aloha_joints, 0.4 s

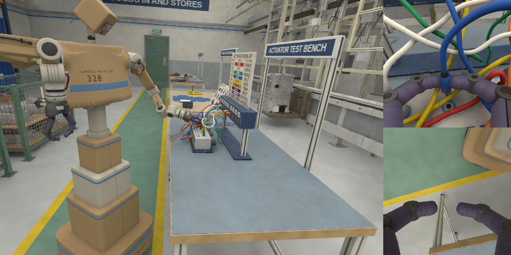R joints 113 61 -110 127 -84 9 48, 298 -362 240, -1 0 -100, -29 96 0, 22, tips 0 -20 130, 0 19 131. L joints -5 45 -39 95 54 -33 133, 433 522 123, 82 49 -29, 51 -86 -1, 6, tips 0 10 128, 0 -13 131. Torso joints 597. Base. Camera 1059 -750 550, -47 83 -32, 86 51 5
[-0.087, 0.791, -0.674, 1.660, 0.946, -0.576, 2.314, 0.05, 0.000, 0.010, 0.128, 0.000, -0.013, 0.131, 1.967, 1.063, -1.915, 2.222, -1.462, 0.155, 0.838, 0.18, 0.000, -0.020, 0.130, 0.000, 0.019, 0.131, 0.597, 0.000, 0.000, 0.000]

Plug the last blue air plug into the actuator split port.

[-0.160, 0.884, -0.683, 1.697, 0.879, -0.486, 2.392, 0.00, 0.000, -0.002, 0.120, 0.000, 0.011, 0.114, 1.967, 1.063, -1.915, 2.222, -1.463, 0.155, 0.838, 0.18, 0.000, -0.020, 0.130, 0.000, 0.019, 0.131, 0.597, 0.000, 0.000, 0.000]
